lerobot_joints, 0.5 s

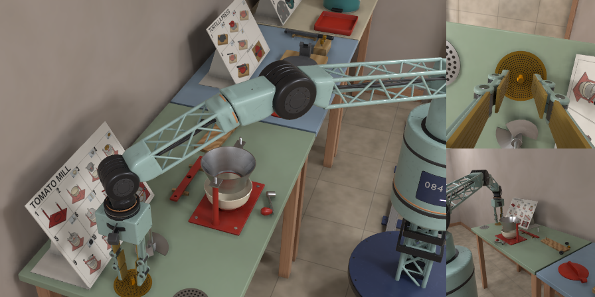R joints 43 75 37 0 69 -44, 825 -747 44, 0 0 -100, 1 -100 0, 45. Torso joints 121. Base. Camera 1757 -106 1270, -75 -30 -59, -37 93 0
{"j1.pos": 43.2, "j2.pos": 75.0, "j3.pos": 36.7, "j4.pos": 0.0, "j5.pos": 68.6, "j6.pos": -44.1, "grip.pos": 25, "t1.pos": 121.4, "forward.pos": 0.0, "left.pos": 0.0, "turn_left.pos": 0.0}

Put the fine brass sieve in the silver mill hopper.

{"j1.pos": 43.2, "j2.pos": 75.6, "j3.pos": 37.1, "j4.pos": 0.0, "j5.pos": 67.4, "j6.pos": -44.0, "grip.pos": 25, "t1.pos": 121.4, "forward.pos": 0.0, "left.pos": 0.0, "turn_left.pos": 0.0}
